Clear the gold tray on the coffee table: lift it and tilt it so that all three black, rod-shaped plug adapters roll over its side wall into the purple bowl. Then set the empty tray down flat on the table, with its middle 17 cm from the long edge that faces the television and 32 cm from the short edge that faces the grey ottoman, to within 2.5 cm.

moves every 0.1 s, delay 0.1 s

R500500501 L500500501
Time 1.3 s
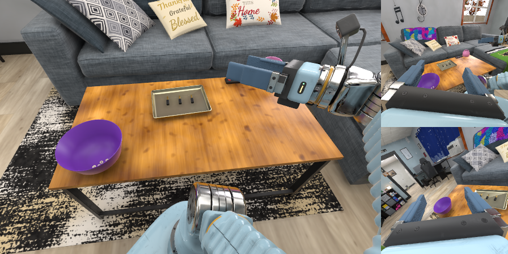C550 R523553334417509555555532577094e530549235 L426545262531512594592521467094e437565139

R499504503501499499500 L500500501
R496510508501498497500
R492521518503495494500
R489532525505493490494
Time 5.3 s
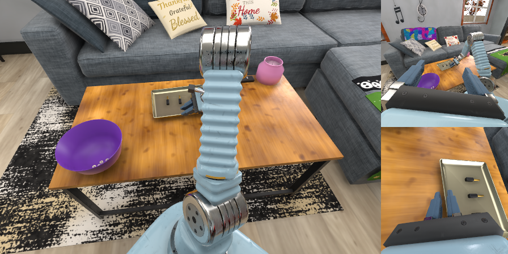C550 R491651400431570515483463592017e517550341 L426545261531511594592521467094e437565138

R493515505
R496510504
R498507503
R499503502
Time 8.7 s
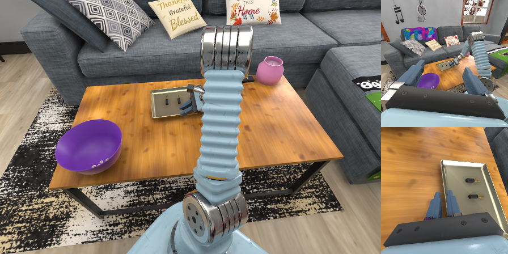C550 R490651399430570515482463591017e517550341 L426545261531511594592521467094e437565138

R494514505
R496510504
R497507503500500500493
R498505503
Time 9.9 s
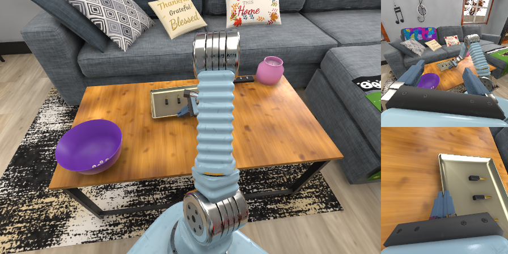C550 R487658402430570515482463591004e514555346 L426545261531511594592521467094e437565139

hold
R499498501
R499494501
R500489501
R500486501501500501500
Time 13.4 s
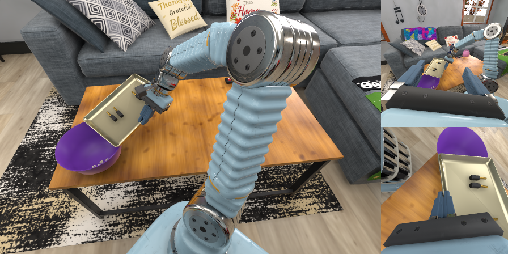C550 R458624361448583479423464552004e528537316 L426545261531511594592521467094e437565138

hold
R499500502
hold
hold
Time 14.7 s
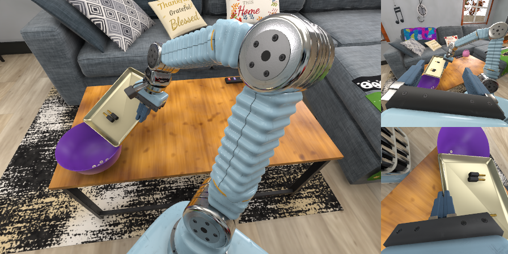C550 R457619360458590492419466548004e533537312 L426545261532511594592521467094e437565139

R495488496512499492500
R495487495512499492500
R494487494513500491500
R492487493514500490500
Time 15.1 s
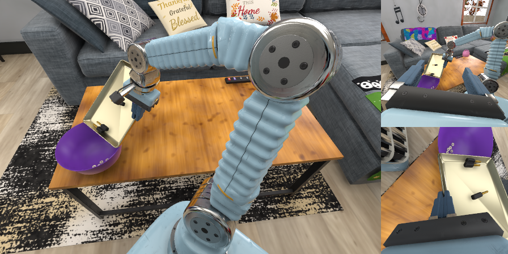C550 R456614358469595506415470542004e535536310 L426545261532511594592521467094e437565139

R491488491515499489500
R491488490515499489500
R490488489515499489500
R489490488515500489500
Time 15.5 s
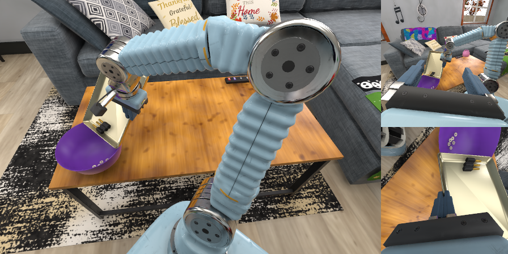C550 R453610354485596525410476537004e532535309 L426545261531511594592521467094e437565139

R488491487516499489500
R488492487516499488500
R488492486516499488500
R488493486515500488500
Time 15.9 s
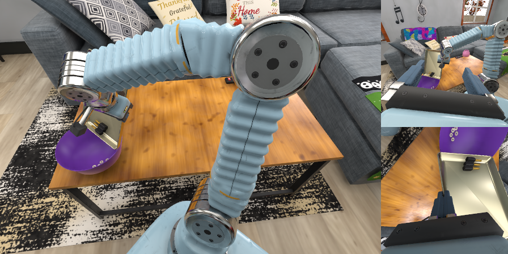C550 R448606349500589546407484533004e524535311 L426545261531511594592521467094e438565139

R487493486515500489500
R486494485516500488500
R486495485516499488500e458501496
R486497485516499488500
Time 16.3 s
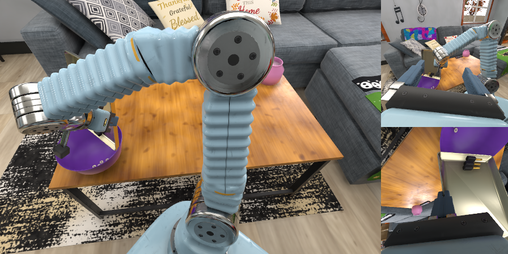C550 R443603343515576563405493531004e510534313 L426545261531511594592521467094e438565139

R487498485515499489500
R488499486514500490500
R491499489511500492500
R494500494508500495500
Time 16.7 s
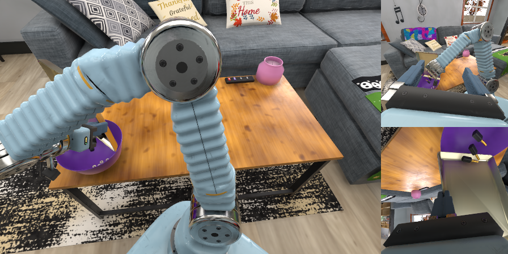C550 R439602337525559577405503530004e494536311 L426545261531511594592521467094e438565139

R497501498
R499500500501500499500
hold
hold
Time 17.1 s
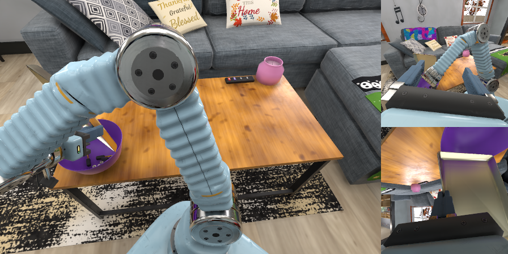C550 R437603335529552580405506530004e489537309 L426545261531511594592521467094e438565139

hold
hold
hold
hold
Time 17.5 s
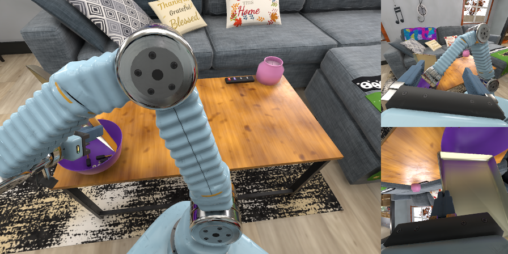C550 R437602335529553580405506530004e489537309 L426545261531511594592521467094e438565139

hold
hold
R503499503499501502500
R507499506497502505500
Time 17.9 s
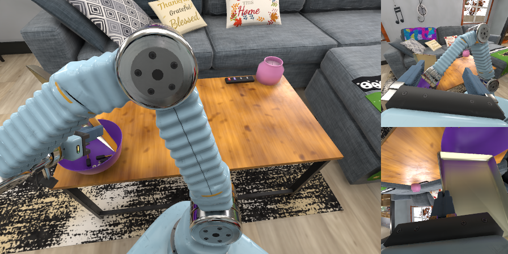C550 R437602335529553580405507530004e489537309 L426545261531511594592521467094e438565139

R514498510493504508500
R520496513490506510500
R524496516488507512500
R527497517488507514500
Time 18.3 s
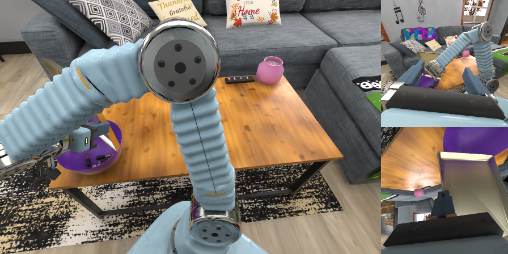C550 R442602338528562573406502534004e498535311 L426545261532511594592521467094e438565139

R529499516488507514500
R532500515488508514500
R534502515489508515500
R536503515489508515500
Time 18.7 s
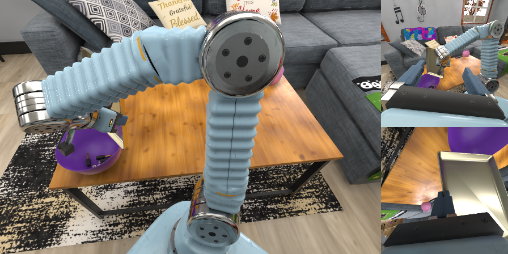C550 R453602344521579558410492544004e517534311 L426545261532511594592521467094e438565139

R538505515490509515500
R540507514490509515500
R542509513491509515500
R543510512491509515500
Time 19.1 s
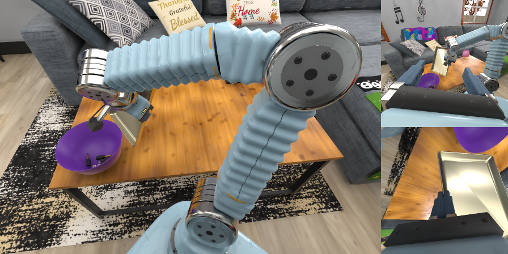C550 R468604349509590542419483556004e539536306 L426545261532511594592521467094e437565139

R545512511492510516500
R546513511492510516500
R547515510493511516500
R548517509494511515500e542528472
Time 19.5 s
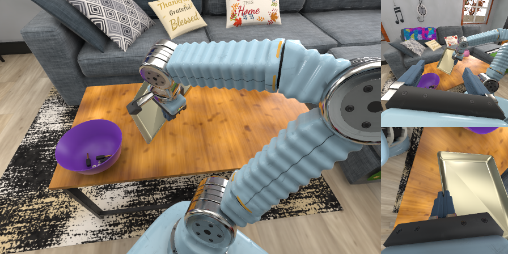C550 R486609353494595530431474568004e558543297 L426545261532511594592521467094e437565139

R549518508494511515500e541531472
R549519507495511515500e538534470
R550520506496512516500e533535468
R550522505497512516500e529536467
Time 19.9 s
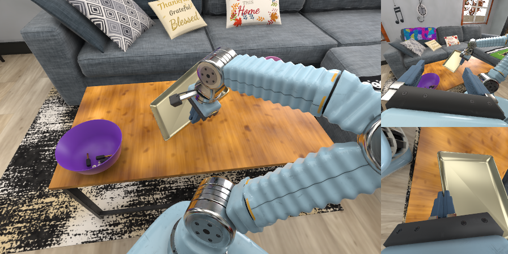C550 R505617356477595522448469580004e573555287 L426545261532511594592521467094e437565139

R550523505497513515500e525537467
R549524504497513514500e521537468
R549526503498514514500e517538468
R548527503499515513500e514536468
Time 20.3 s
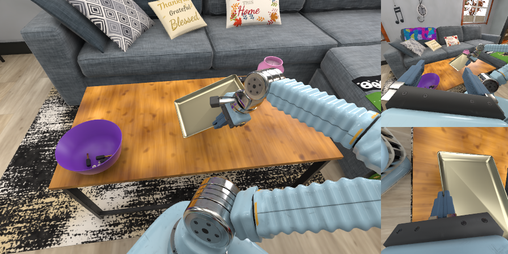C550 R524626357461589522470465589004e584569275 L426545261532511594592521467094e437565139

R545528503500516512500e510534469
R542528502501516511500e507533469
R539530501502517510500e503530470
R535532500502517509500e500525473
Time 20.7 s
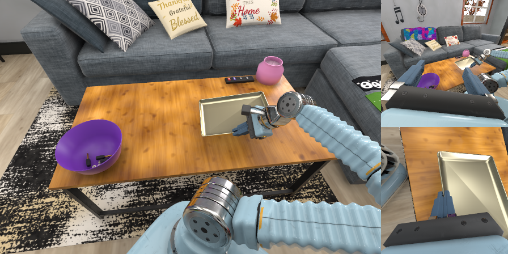C550 R542637358450582530496463593004e589582264 L426545261532511594592521467094e437565139

R530535501501515507500e498513481
R525535502501511504500
R518531503501507502500
R511523502
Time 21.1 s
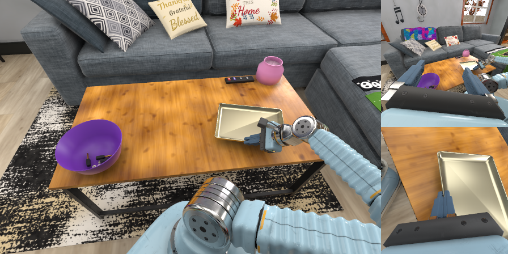C550 R554651358449576541519464591004e590589257 L426545261532511594592521467094e437565139

R505514502
R501507501
R500503501
R500501501
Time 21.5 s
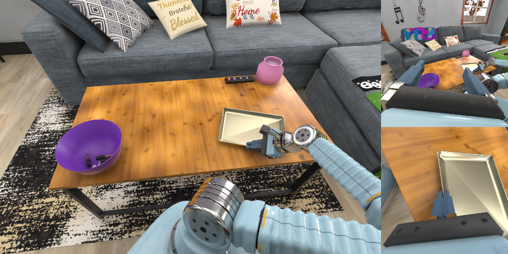C550 R557658358449575542522463591004e591593258 L426545261532511594592521467094e437565139

hold
hold
R500501501500500498510
R500501501500500498506
hold
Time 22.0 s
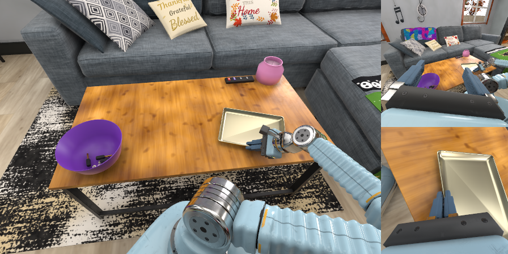C550 R557658359450575542521463590012e591593258 L426545261531511594592521467094e437565139

hold
R501499500
R501495498
R503488495500500500513
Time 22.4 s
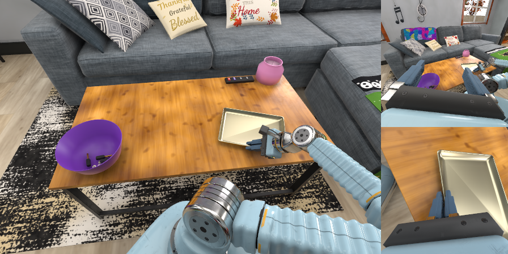C550 R557658358450576542521463590009e591592258 L426545261531511594592521467094e437565139

R505480492e489485486
R507473488499500500536e485480483
R508466485
R509464484500500500540
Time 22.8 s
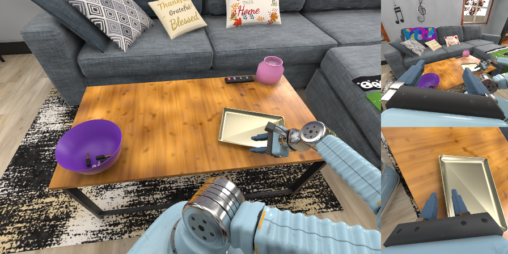C550 R559649354451576542521463591043e587587254 L426545261531511594592521467094e437565139

R509464484500499500532
R507470487500499501529
R505478491
R502488495
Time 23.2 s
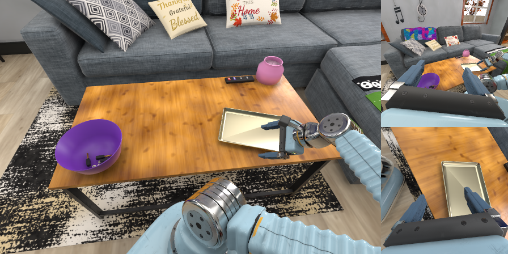C550 R563636348450576542521463591094e581582247 L426544262531511594592521467094e437565139

hold
hold
hold
hold
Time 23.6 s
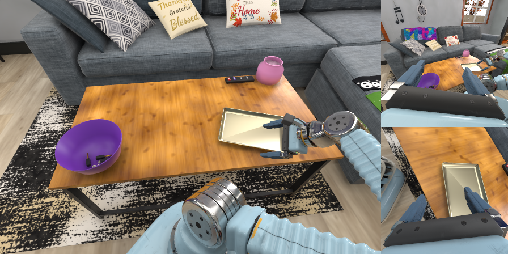C550 R563633347450576542521463591094e580581245 L426544262532511594592521467094e437565139

R500500501
hold
hold
hold
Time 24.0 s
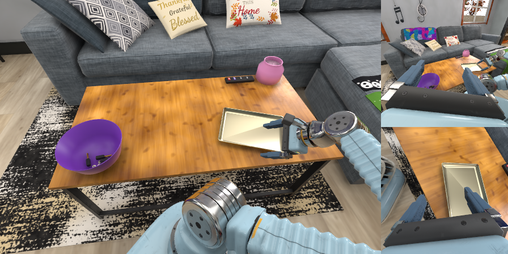C550 R563633347450576542521463591094e580581245 L426544262532511594592521467094e437565139

hold
hold
hold
hold
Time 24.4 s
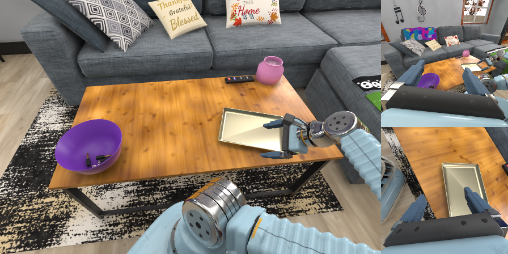C550 R563633347450576542521463591094e580581245 L426544262532511594592521467094e437565139

done
